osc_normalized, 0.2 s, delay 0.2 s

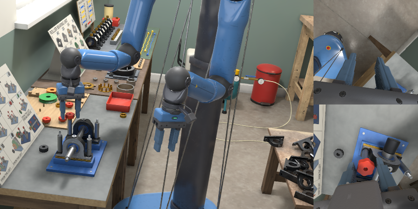R 483 -155 130, 0 0 -100, -93 37 0, 44. L 419 277 179, 13 2 -99, 94 -32 12, 40. Base. Camera 1267 1032 832, -66 -63 -41, -72 69 9

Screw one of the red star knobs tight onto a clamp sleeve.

[-0.003, -0.001, -0.002, 0.000, 0.000, 0.645, 0.06, 0.000, 0.000, 0.000, 0.000, 0.000, 0.000, 0.14, 0.000, 0.000, 0.000]
